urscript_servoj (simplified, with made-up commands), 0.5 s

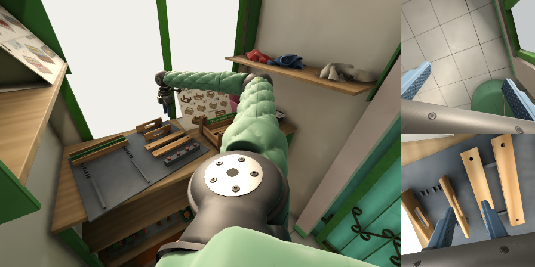R joints 76 94 -81 86 91 -85 -61, 561 -891 186, 0 0 -100, -80 60 0, 40. L joints -16 77 -3 137 58 -91 60, 457 466 51, 6 17 -98, 25 -96 -15, 110. Torso joints 702. Base. Head -72 34. Camera 84 -87 660, 26 -78 -56, -95 -31 0
right: servoj([1.3258, 1.6453, -1.4097, 1.5095, 1.5890, -1.4829, -1.0682])
right: rq_move(162)
left: servoj([-0.2786, 1.3387, -0.0497, 2.3922, 1.0145, -1.5894, 1.0534])
left: rq_move(0)
set_torso([0.702])
set_base([0.000, 0.000, 0.0000])
set_head([-1.2522, 0.5962])

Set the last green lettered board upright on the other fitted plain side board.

right: servoj([1.3717, 1.4511, -1.4122, 1.4905, 1.5457, -1.5278, -0.9411])
left: servoj([-0.2820, 1.3378, -0.0504, 2.3925, 1.0104, -1.5865, 1.0542])
set_torso([0.704])
set_base([0.000, 0.000, -0.0002])
